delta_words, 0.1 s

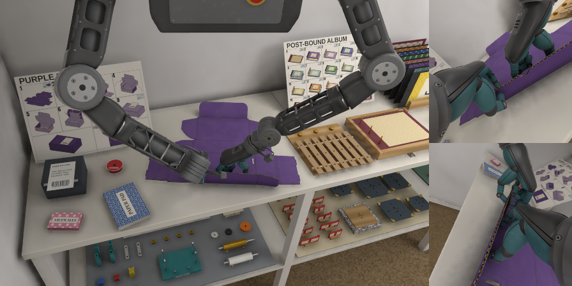R 80 891 837, 0 100 0, -100 0 3, 50, tips 16 2 124, 15 91 125, 6 44 74, -10 40 66. L -18 868 821, 1 99 16, -3 16 -99, 2, tips 17 -33 107, 19 -54 106, 6 -46 65, -10 -43 56. Base. Camera 908, 2 66 75, 100 -3 0

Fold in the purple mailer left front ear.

R right 7 down 12 near 1 tipaway 0 close 15t503507501i501494500m500500500r500500500 L left 1 down 1 away 5 tipaway 1 ccw 3 open 1t500501500i500499500m500501500r500500500 B500500500
